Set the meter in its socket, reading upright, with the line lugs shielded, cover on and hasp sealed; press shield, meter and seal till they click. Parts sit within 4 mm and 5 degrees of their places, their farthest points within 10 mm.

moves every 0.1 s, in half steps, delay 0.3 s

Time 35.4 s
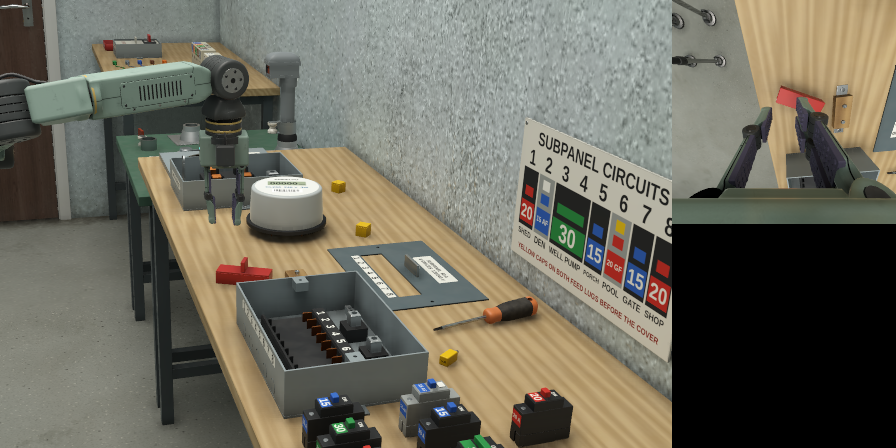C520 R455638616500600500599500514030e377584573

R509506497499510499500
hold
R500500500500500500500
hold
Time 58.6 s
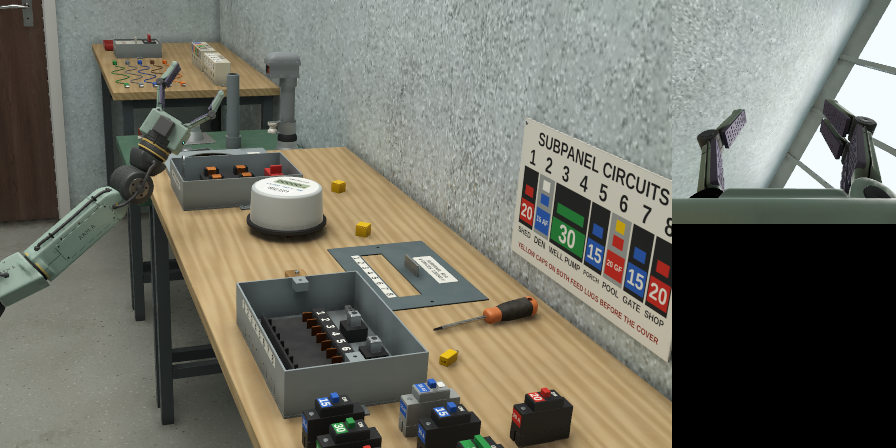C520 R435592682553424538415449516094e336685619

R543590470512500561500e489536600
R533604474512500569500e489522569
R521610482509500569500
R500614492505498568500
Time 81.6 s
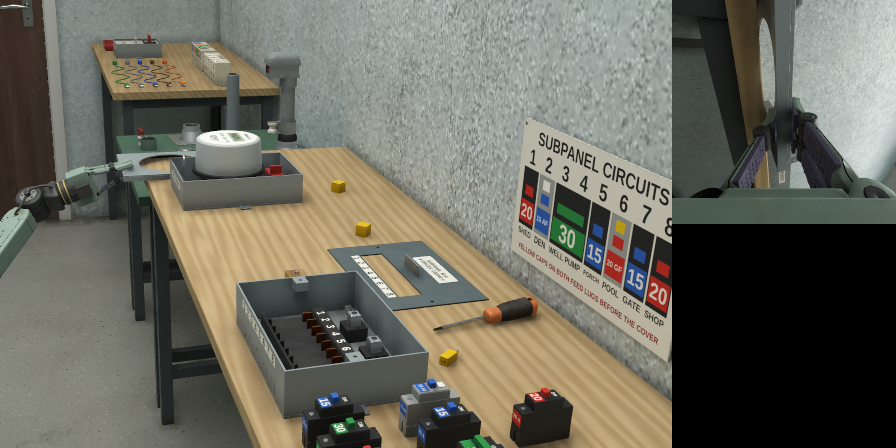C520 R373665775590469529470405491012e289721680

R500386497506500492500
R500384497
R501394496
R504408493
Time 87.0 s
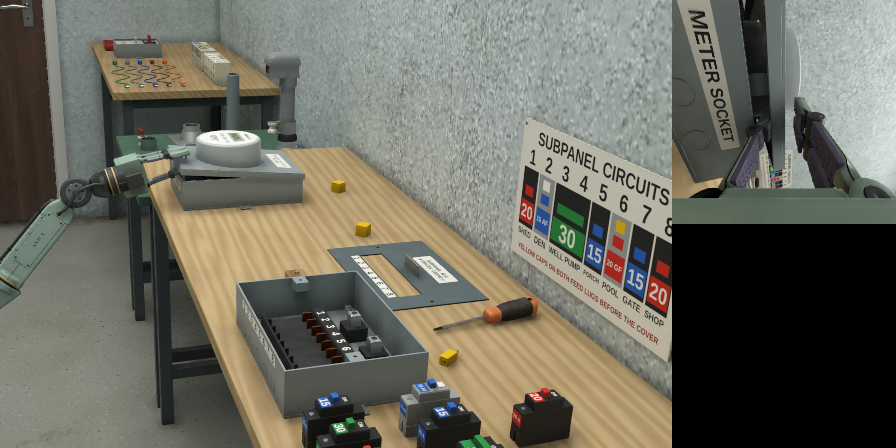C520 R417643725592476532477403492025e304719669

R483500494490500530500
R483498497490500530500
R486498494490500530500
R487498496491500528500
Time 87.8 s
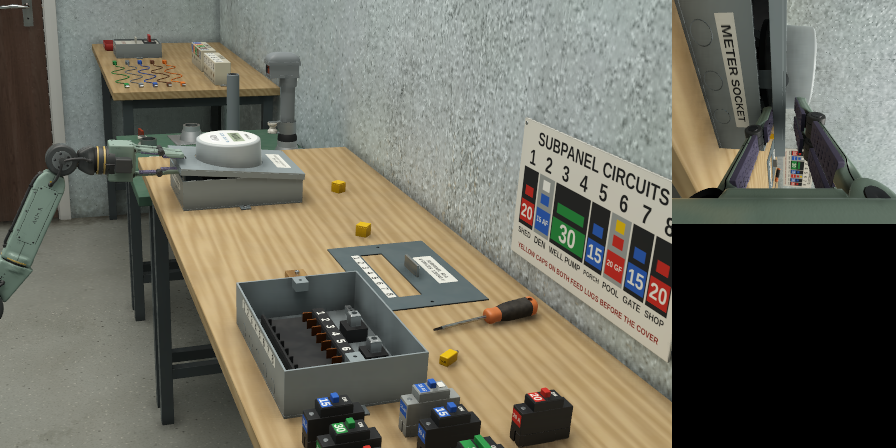C520 R412644723594511532510401503026e314713673

R500526500
R500528500
R499524499
R496518499
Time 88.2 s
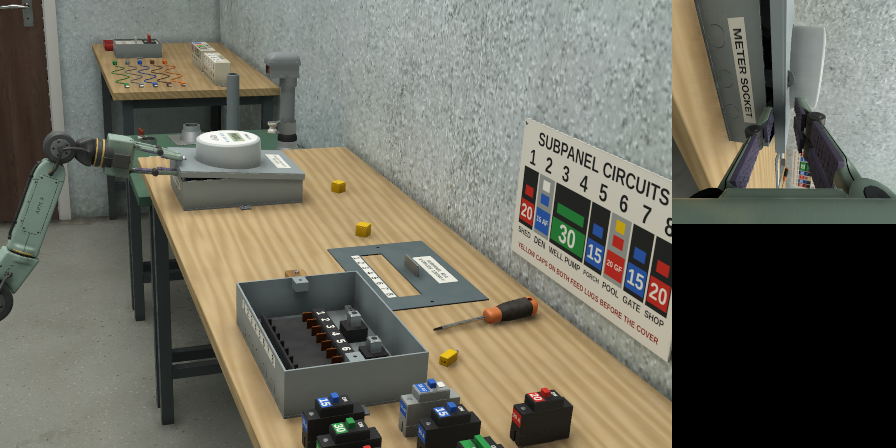C520 R411646722593521531520402506026e318711675

R485508496
R468500490
R462496487
R466494488
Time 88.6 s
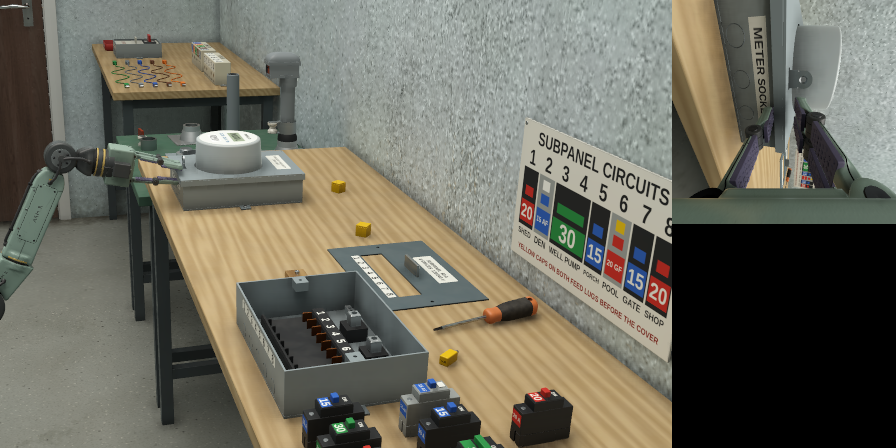C520 R411651722593521531520402506026e314713673

R476496493
hold
R497498500
hold
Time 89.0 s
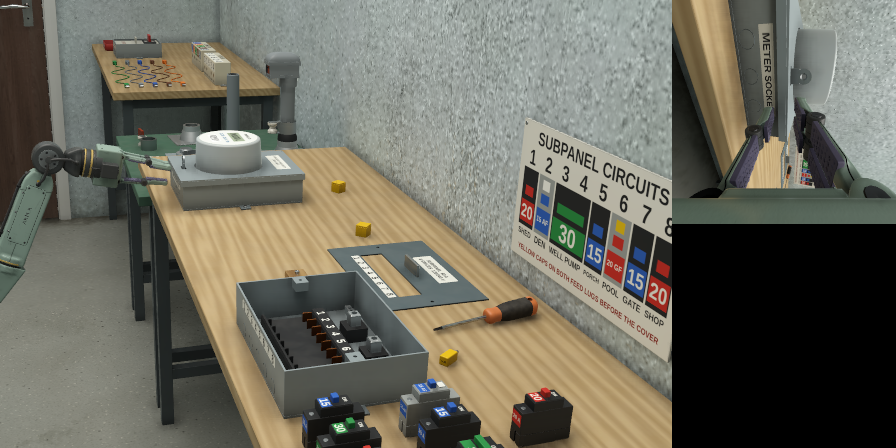C520 R404650720593520531519402506026e310715672

hold
R497490500499500504510
R496474499497500508500
R489450497496500513500
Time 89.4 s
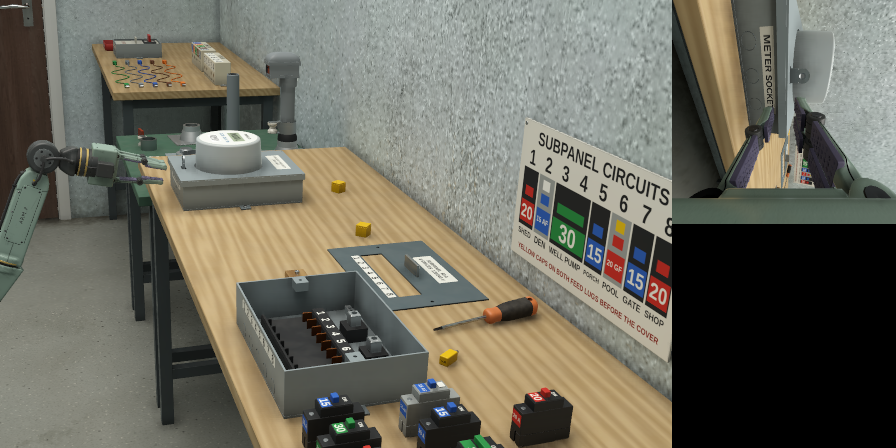C520 R403650720593520531519402506026e310715672

R486436494493498515500e586438528
R490440490487492515500e585434518
R499456482481482512500
R510478476473468507500
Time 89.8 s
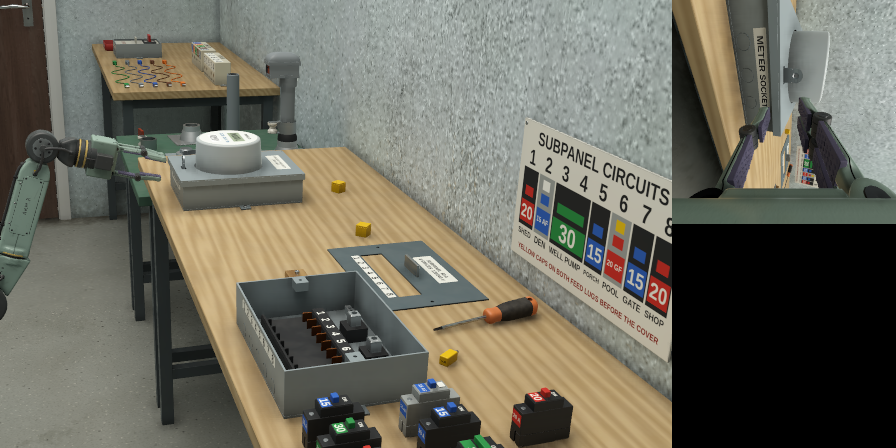C520 R402645719592526531524403508036e317711675

R519494468467458501500
R526502464463450499500
R525504462463446499500
R525504462462446498500
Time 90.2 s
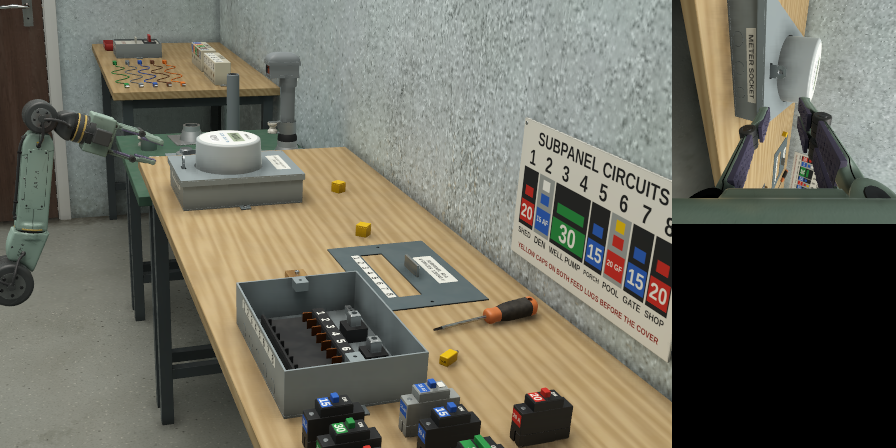C520 R401636716585537537530408523036e331700676

R525504462462446498500e549450436
R527502462460444499500e552440410
R526502461460446499500e547432396
R525504459460446499500e538424390
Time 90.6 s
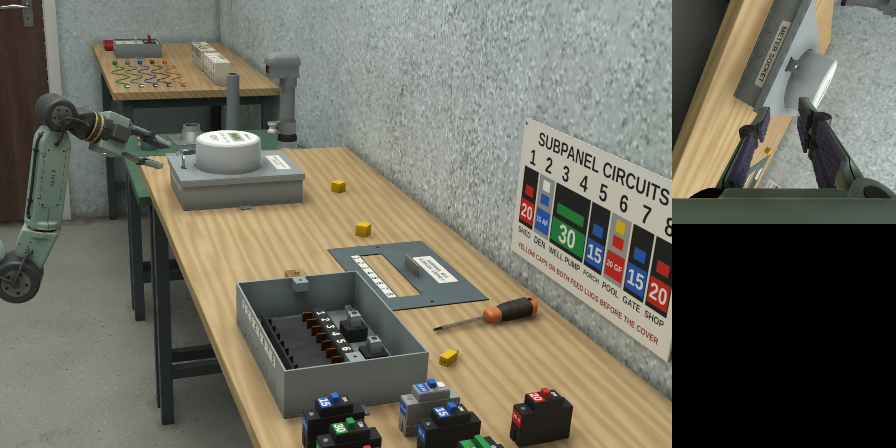C520 R406636709569549554515418555036e340693667

R525506459462446498500e533416393
R525506459463446499500e526410403
R525504459462446498500e521398413
R525504459462446498500e515390424
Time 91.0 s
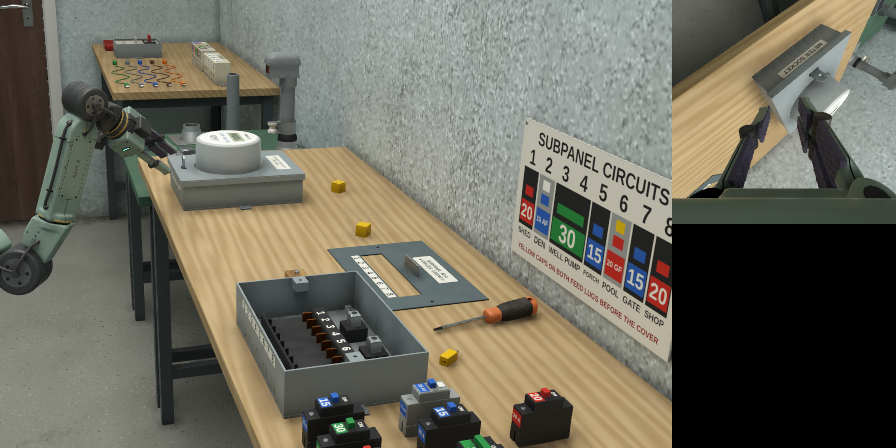C520 R411637701547565560488437577036e349679648

R525504459462446498500e509384435
R526504458460446499500e506378452
R526502458460446499500e503376472
R526504458462448498500
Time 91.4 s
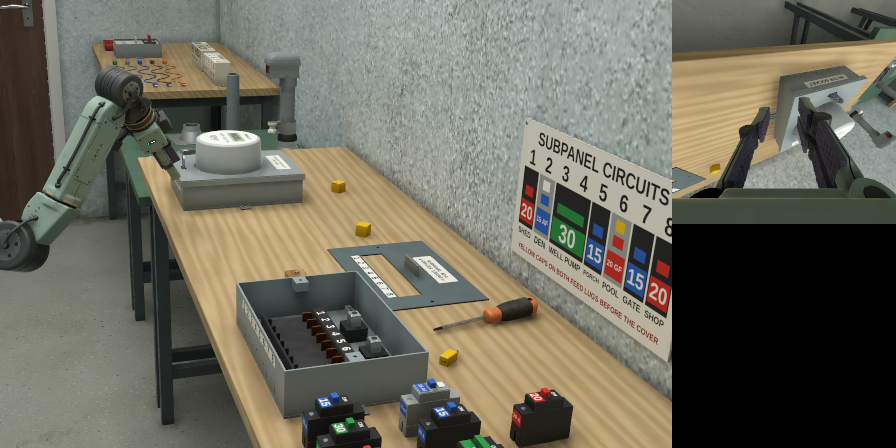C520 R416638693525580554457459580036e354660630

R528504457460446497500
R526506461460446497500e494384511
R526502461462448498500e487372513
R526498455463452497500e487394524
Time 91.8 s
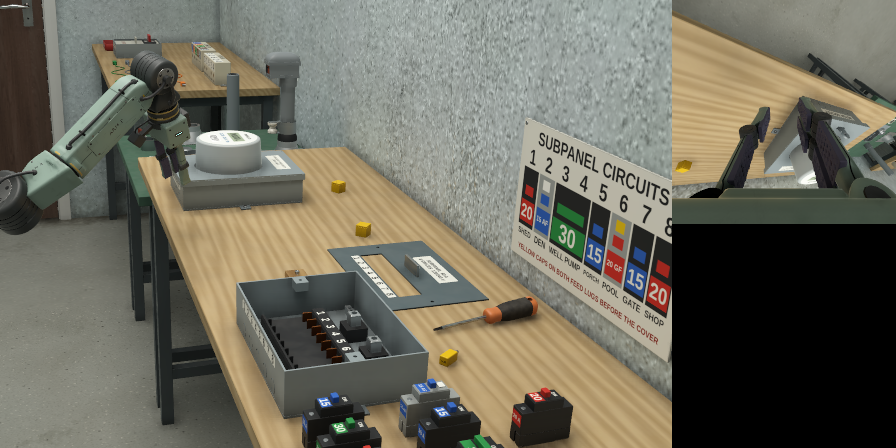C520 R422639684508593536428480566036e355636624

R522500471470458498500e494436537
R516504479479470498500
R509500486487482498500
R504500493493492498500
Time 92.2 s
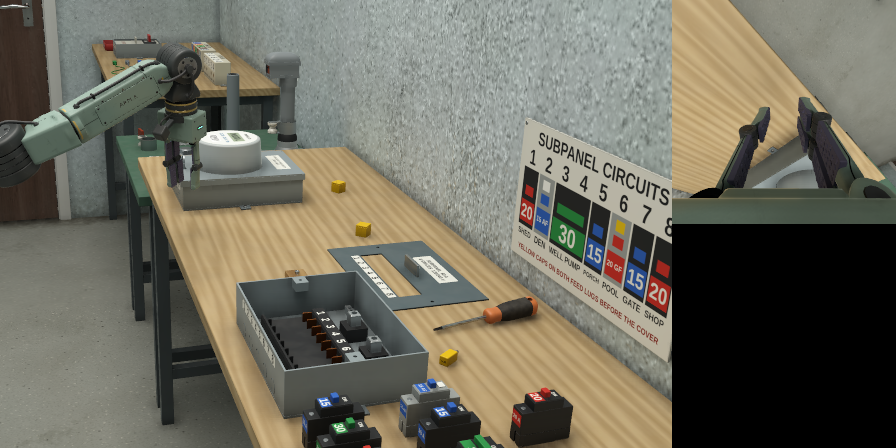C520 R427639675500599512408496539036e354614629

hold
hold
R500500500
hold
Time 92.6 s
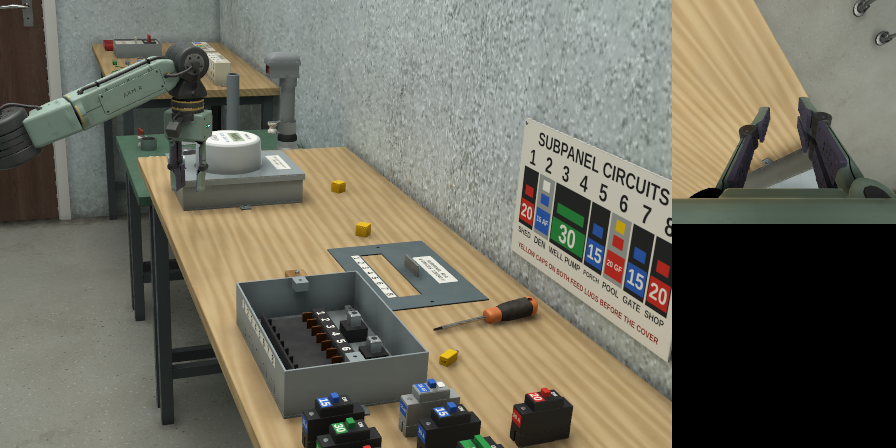C520 R430639672500600501403500525036e354609633

B503498498
B507493496
B512488492
B516483489
B520479486
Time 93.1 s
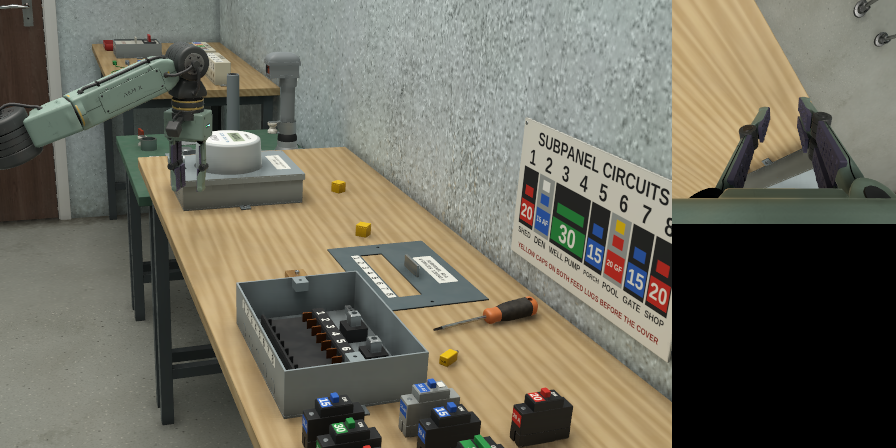C520 R430639672500600500403500525036e354609633

B524474483
B529470480
B532466478
B535463476
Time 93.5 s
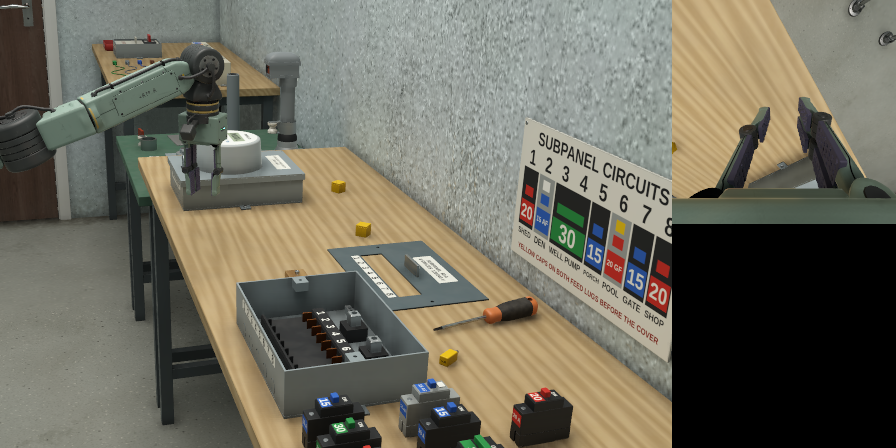C520 R440639665500600500404500528036e363609628

B538460473
R501502499 B540458472
B541456471
B543453470
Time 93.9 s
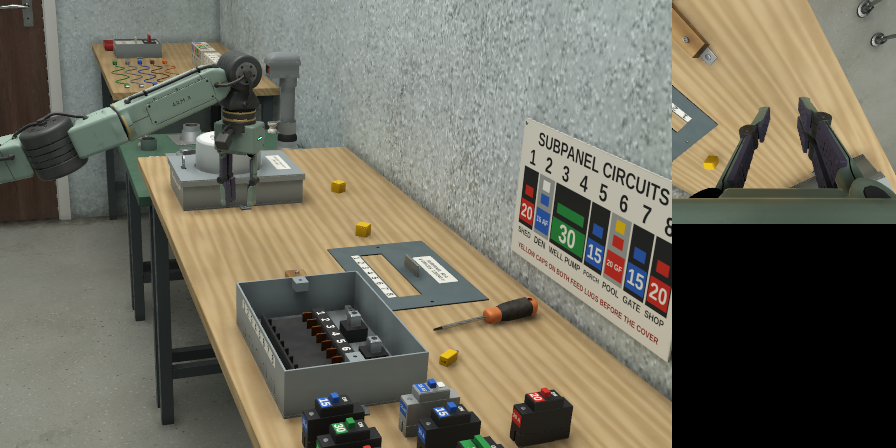C520 R460639649500600500406500533036e382609616

B545452468
B545452468
B545452468
B544453469
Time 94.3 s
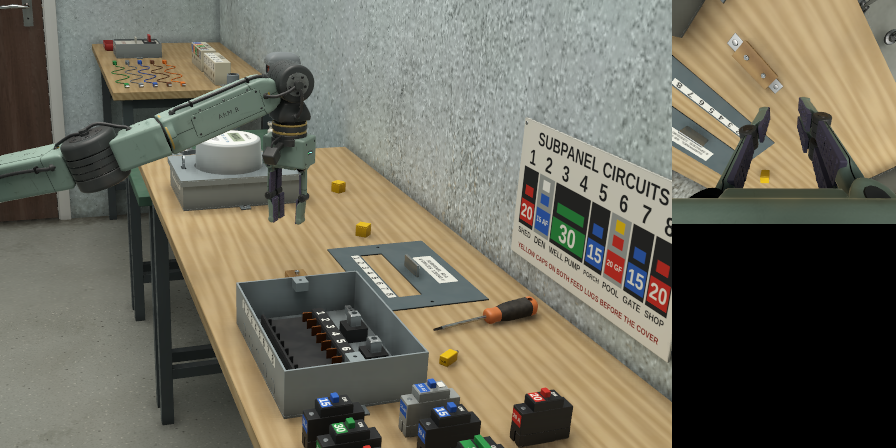C520 R486639625500600500409500541036e405609599

B542455471
B541456471
B539458473
B536461475
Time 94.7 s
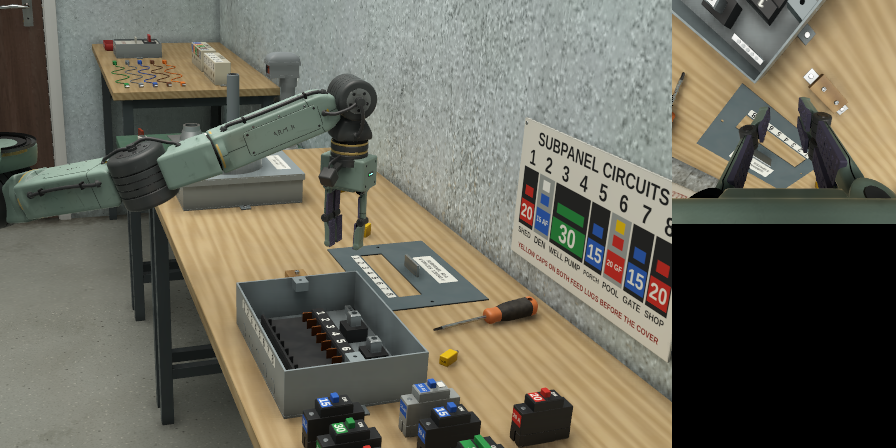C520 R512640597500600500413500549036e429609579

B534464476
B531468478
B527472481
B523476485
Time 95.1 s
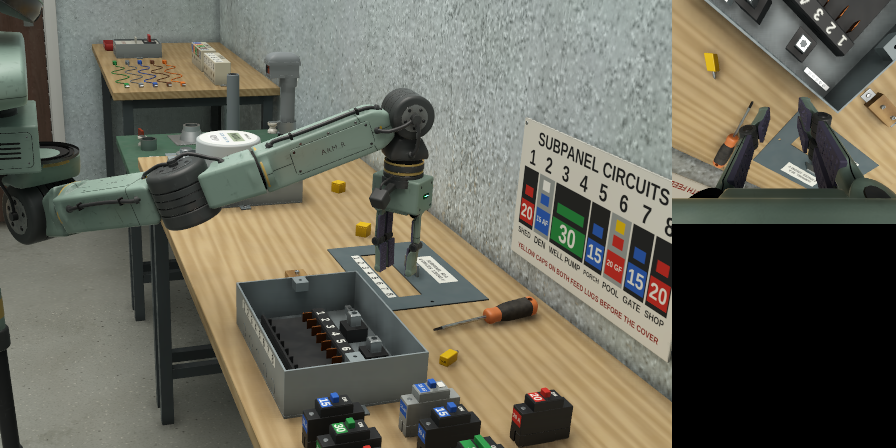C520 R532640571500600500417500556036e448609559

B518481488
B513487491
B508492494
hold
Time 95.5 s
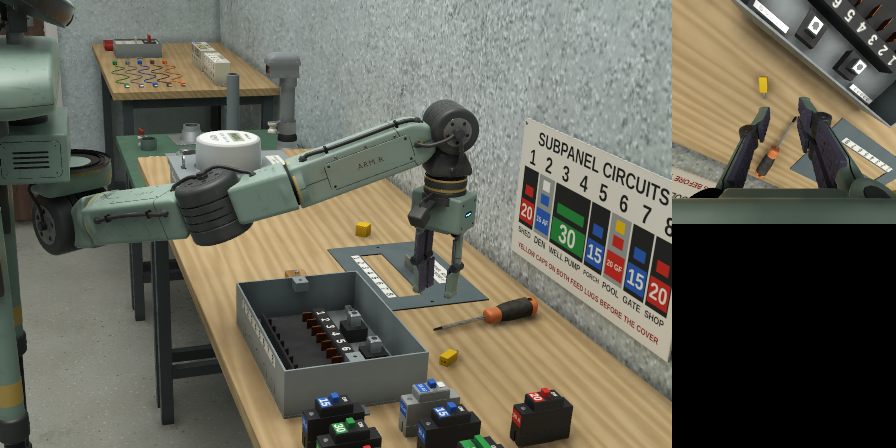C520 R545640552500600500420500560036e460609545

hold
hold
hold
hold
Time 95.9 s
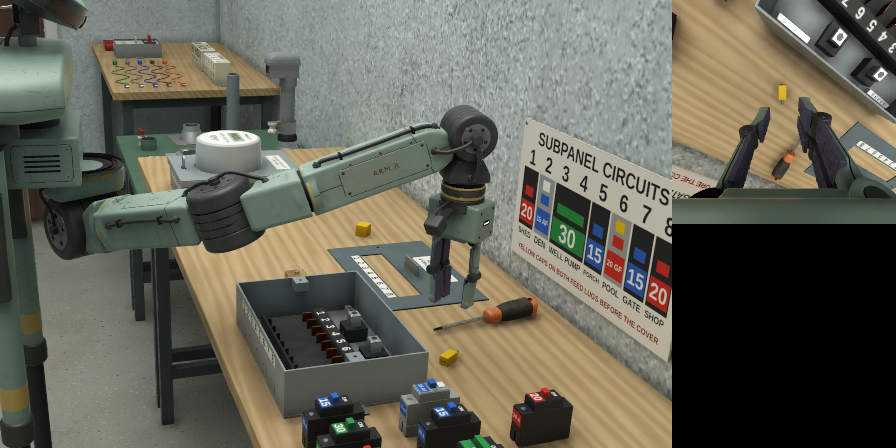C520 R549640545500600500421500562036e464609540

hold
hold
R499514496
R497532491
R495562486
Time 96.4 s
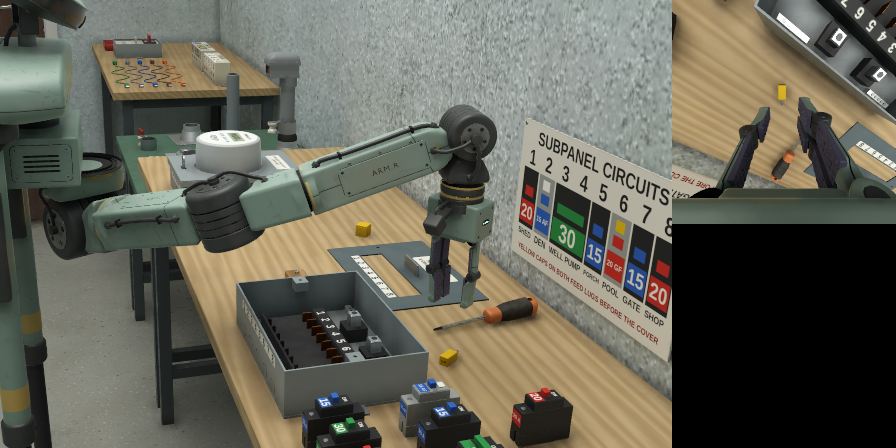C520 R549640545500600500421500562036e464609540

R495582483500502500500
R496590487e484542469
R499578496e490536479
R499560499
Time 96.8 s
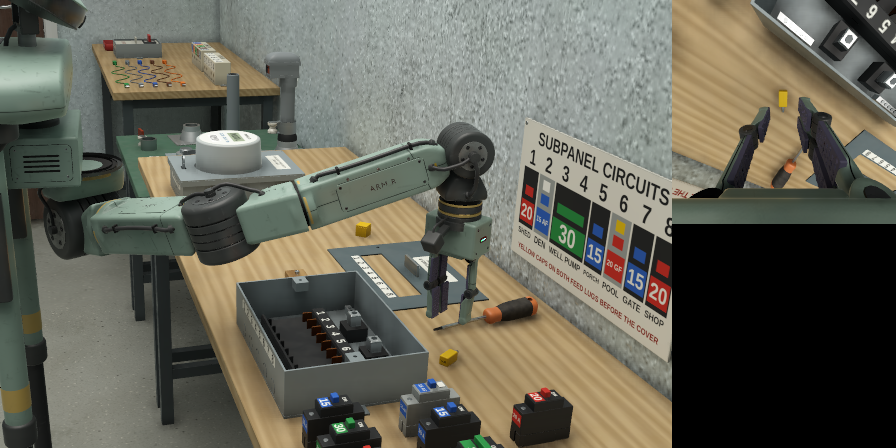C520 R548648543500600500421500562036e463613537

R500540500
R500520500
hold
hold
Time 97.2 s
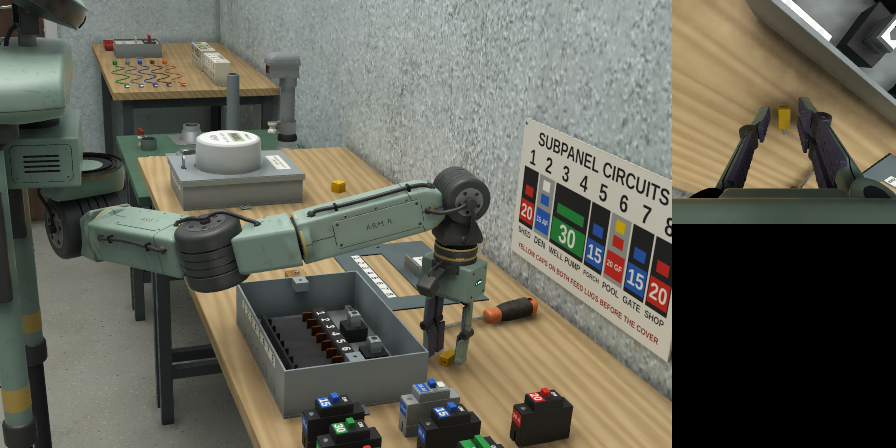C520 R548663542500600500422500562036e461621532

hold
hold
hold
R499500501
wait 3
R500500500500500500464
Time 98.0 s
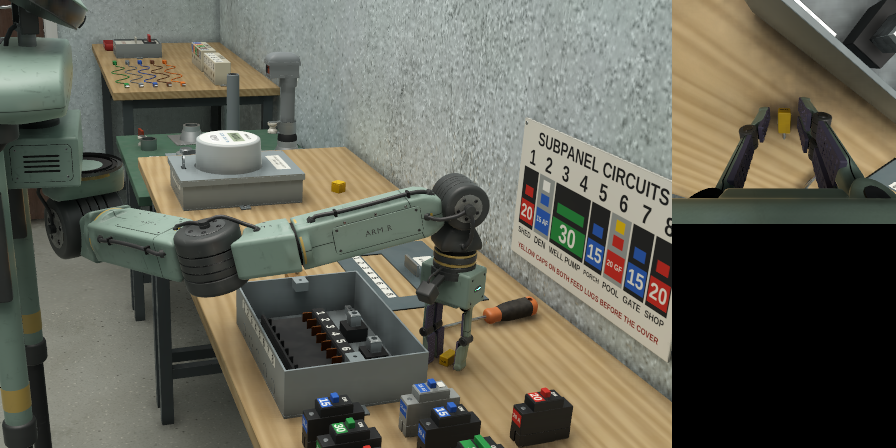C520 R548664542500600500422500562036e460623531

hold
hold
hold
hold
hold
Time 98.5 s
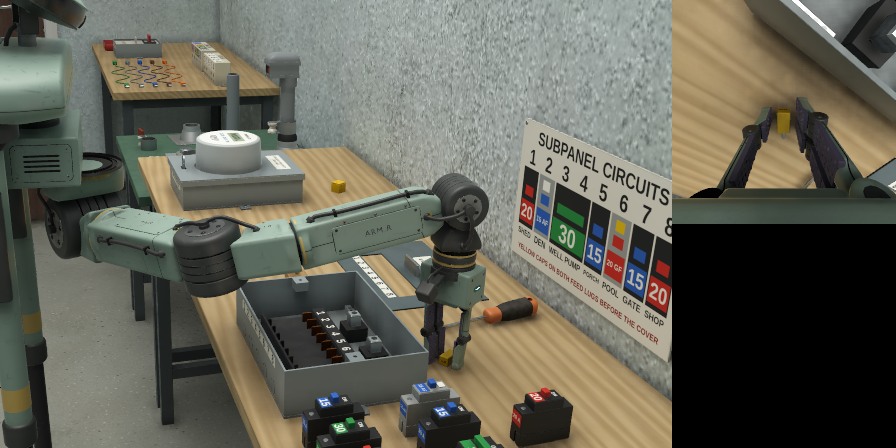C520 R548664542500600500422500562026e460623531

hold
hold
hold
hold
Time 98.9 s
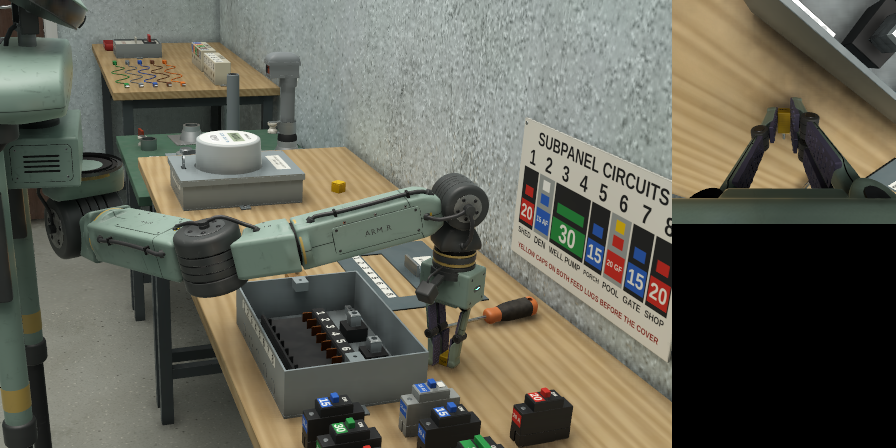C520 R548664542500600500422500562015e460623531

R500492500
R500480500
R500454500
R500424500
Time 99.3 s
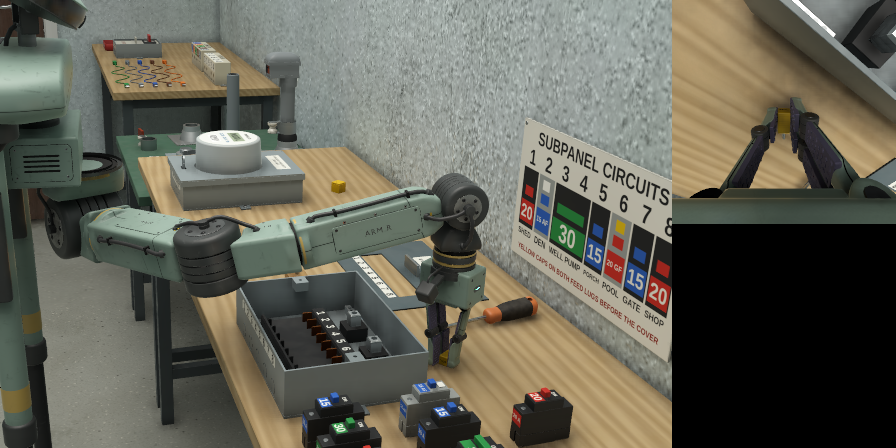C520 R548664542500600500422500562015e460623531

R499404501e507446524
R494400506e509440527
R486418520500502500500e500452517
R471442539500504500500e482456498
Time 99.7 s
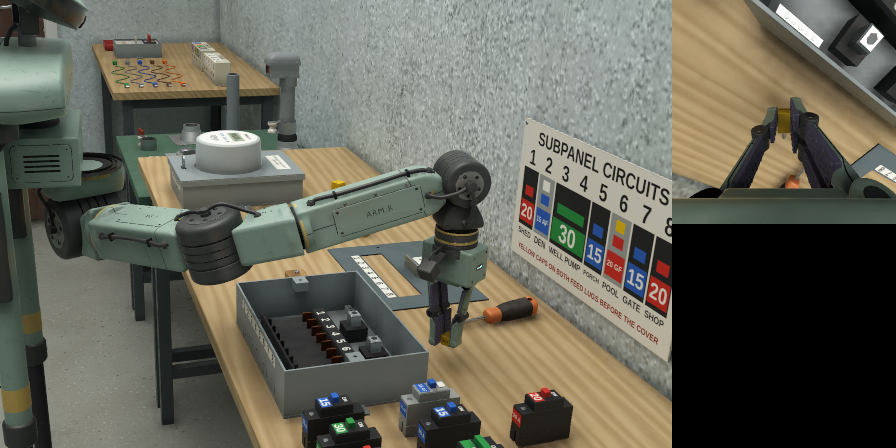C520 R548653542500600500422500562015e461619533

R454472562499506501500e466470480
R435488585501508501500e461484468
R423498602501508501500e461492468
R419502606501510501500e468494475
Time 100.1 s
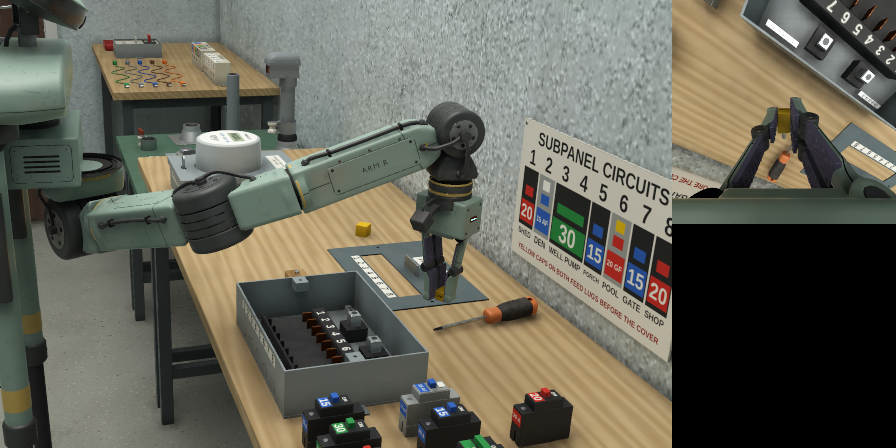C520 R544638548501600500423501564015e460609536

R416502609501510501500e476492484
R416502609503510503500e482490490
R418500610503510503500e490488498
R416500612501510501500e497484506
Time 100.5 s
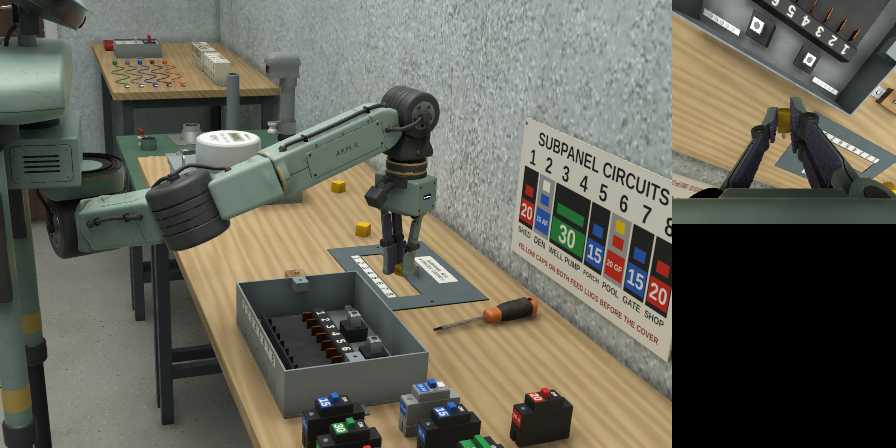C520 R528637568501600499427501568015e452605530

R416500612501510501500e503482511
R416500612501510501500
R418500610501510501500
R418502610501508501500
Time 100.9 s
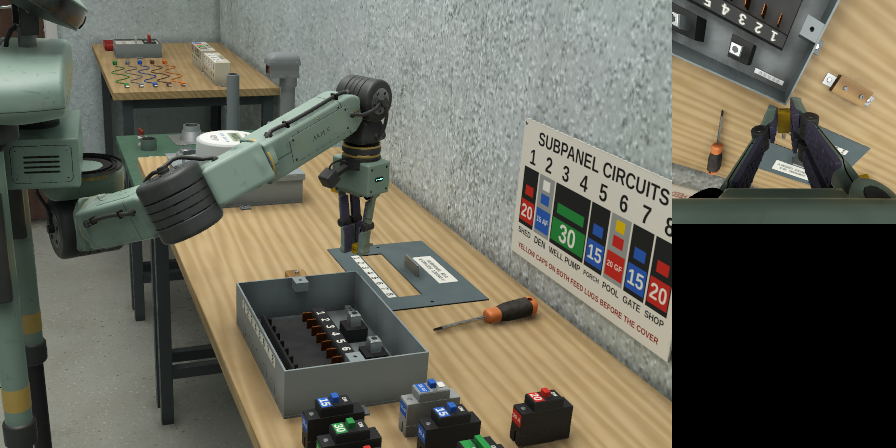C520 R511637590501600499432501573015e450602529

R416500612503508503500
R415500613503510503500
R418500610503510500500e543486556
R418500610503510500500e558504566
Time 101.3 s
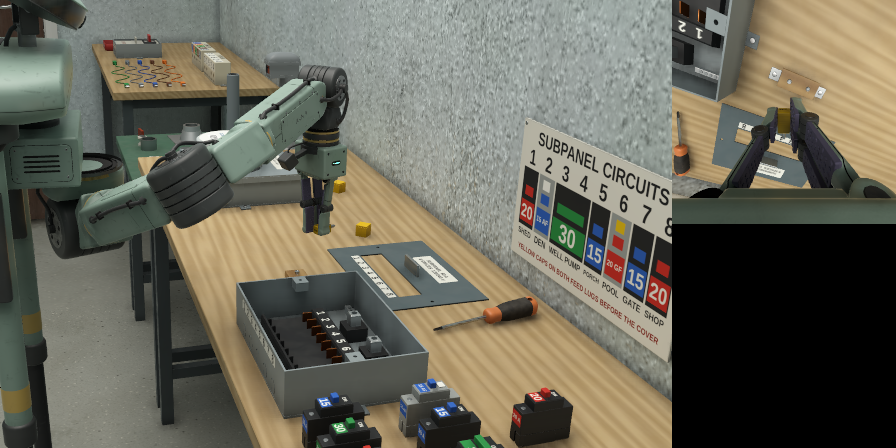C520 R495638612500600499437501577015e453598534

R416500612501510501500e562504579
R419500609501510501500e559500590
R416500612501510501500e561504606
R416500612501508501500e555504614
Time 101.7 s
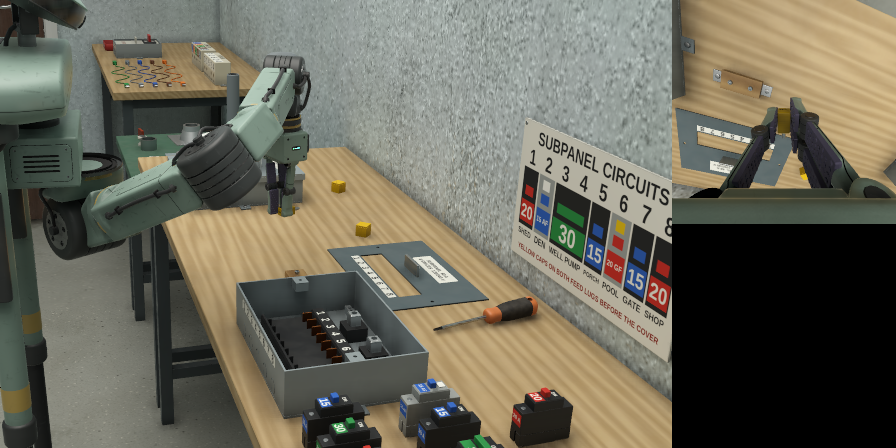C520 R478637634500600499442501582015e461595546

R418502610501508501500e549508625
R416500612503510500500e540510634
R419500609503510500500e528508635
R419500609503510500500e513506637
